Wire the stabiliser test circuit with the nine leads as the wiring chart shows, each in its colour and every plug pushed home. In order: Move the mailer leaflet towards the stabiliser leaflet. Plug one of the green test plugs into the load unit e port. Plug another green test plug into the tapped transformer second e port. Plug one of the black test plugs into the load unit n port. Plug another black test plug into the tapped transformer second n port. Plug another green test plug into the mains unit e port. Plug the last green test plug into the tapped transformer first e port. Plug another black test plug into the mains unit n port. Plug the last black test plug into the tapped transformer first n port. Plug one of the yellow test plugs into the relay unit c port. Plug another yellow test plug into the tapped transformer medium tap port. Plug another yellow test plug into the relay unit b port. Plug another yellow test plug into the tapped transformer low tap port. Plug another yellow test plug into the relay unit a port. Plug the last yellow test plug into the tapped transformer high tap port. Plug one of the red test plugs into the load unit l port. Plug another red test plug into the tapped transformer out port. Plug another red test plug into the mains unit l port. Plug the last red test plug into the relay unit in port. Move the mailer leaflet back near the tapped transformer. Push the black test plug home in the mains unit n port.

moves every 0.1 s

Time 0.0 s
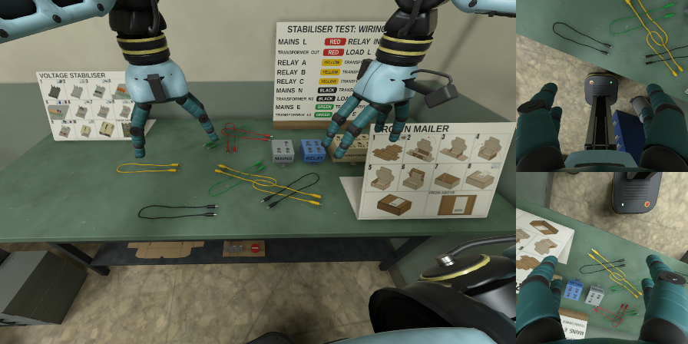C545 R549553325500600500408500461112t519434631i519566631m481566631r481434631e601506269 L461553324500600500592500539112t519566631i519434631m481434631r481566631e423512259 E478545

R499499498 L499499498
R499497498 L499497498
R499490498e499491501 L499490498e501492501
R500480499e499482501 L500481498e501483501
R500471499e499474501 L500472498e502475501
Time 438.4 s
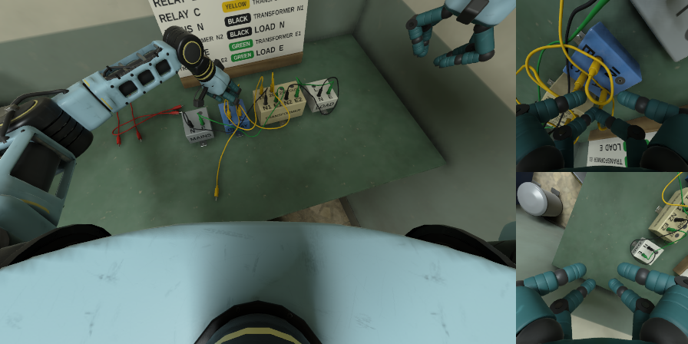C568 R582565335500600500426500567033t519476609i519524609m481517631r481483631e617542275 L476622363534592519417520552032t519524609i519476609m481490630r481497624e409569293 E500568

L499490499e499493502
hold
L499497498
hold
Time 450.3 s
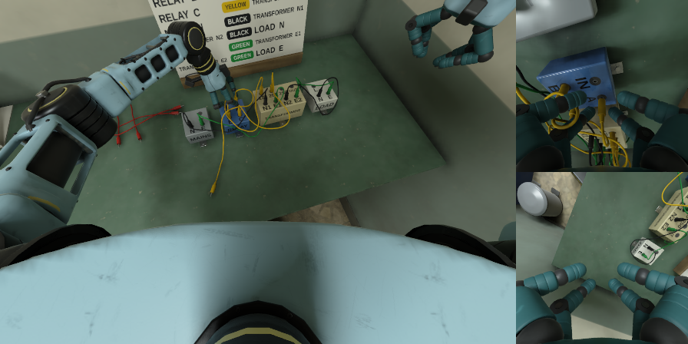C568 R582565335500600500426500567033t519476609i519524609m481517631r481483631e617542275 L475627367535594502495500600032t519524609i519476609m481483631r481517631e420567298 E500568

hold
hold
hold
L500499499
hold
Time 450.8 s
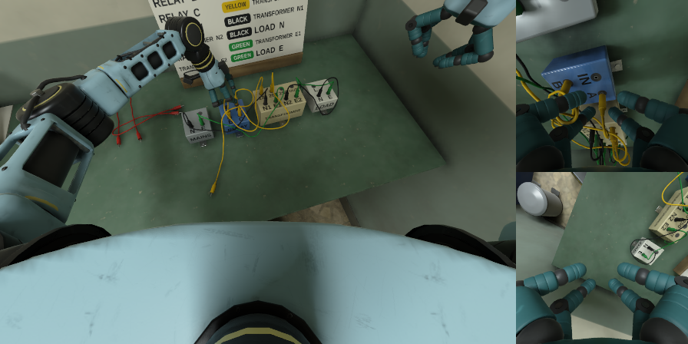C568 R582565335500600500426500567033t519476609i519524609m481517631r481483631e617542275 L475625367535594502495500600032t519524609i519476609m481483631r481517631e419566298 E500568

Lm500508500r500492500
Lm500517493r500483493
Lm500517493r500483493
Lm500517492r500483492
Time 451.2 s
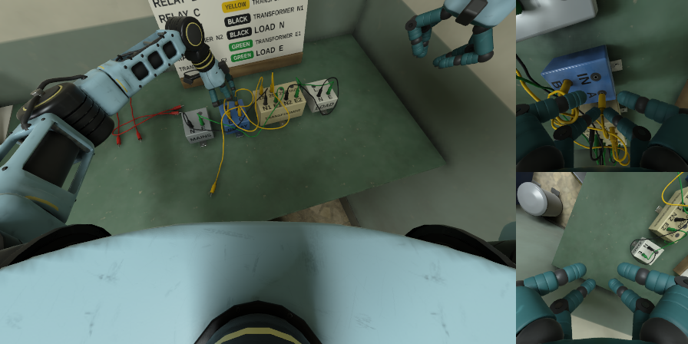C568 R582565335500600500426500567033t519476609i519524609m481517631r481483631e617542275 L475625367535594501495500600032t519524609i519476609m481491629r481509629e419566298 E500568

Lm500516491r500484491
hold
hold
hold
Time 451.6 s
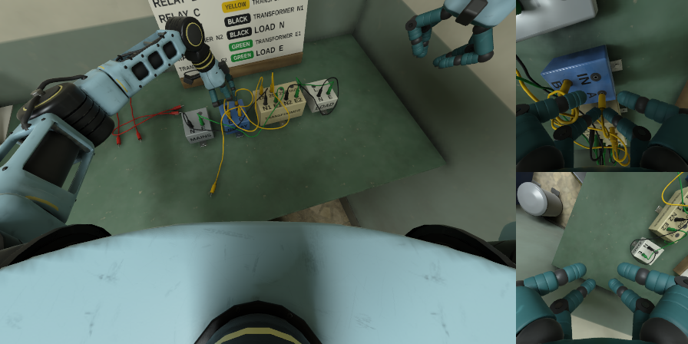C568 R582565335500600500426500567033t519476609i519524609m481517631r481483631e617542275 L475625367535594501495500600032t519524609i519476609m481492629r481509629e419566298 E500568

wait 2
L499502498
L499505499
L499508499
L499510499
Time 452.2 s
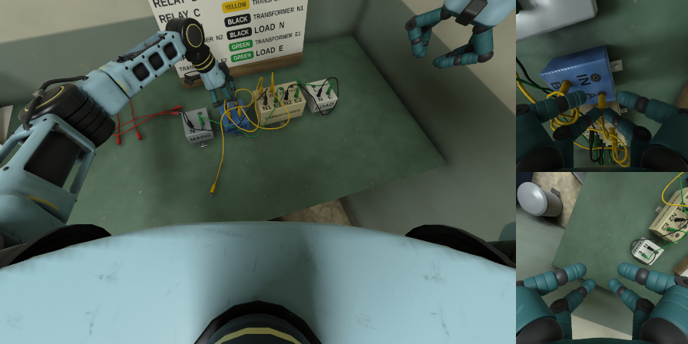C568 R582565335500600500426500567033t519476609i519524609m481517631r481483631e617543275 L475626367535594502495500600032t519524609i519476609m481492628r481509628e420567299 E500568

L499511498500500501500
L499512498
L499513498
L500513499
